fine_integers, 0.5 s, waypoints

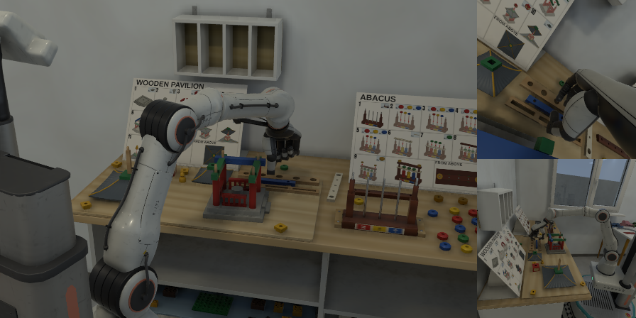R 743 -14 60, 0 -1 -100, 95 31 -1, 14, tips 24 41 155, 25 92 157, 9 62 105, -14 57 94, -31 56 85. Base. Camera -636 -694 751, 79 46 -39, 51 -86 1
74322,-1372,5991,18450,25417,-128,1410,2418,4120,15471,2468,9165,15678,882,6156,10532,-1397,5733,9389,-3058,5588,8481,0,0,0

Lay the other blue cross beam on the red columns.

74444,-1404,2688,18444,25405,-116,1428,2415,4283,15469,2464,9018,15681,873,6161,10549,-1398,5732,9396,-3034,5591,8492,3,0,0
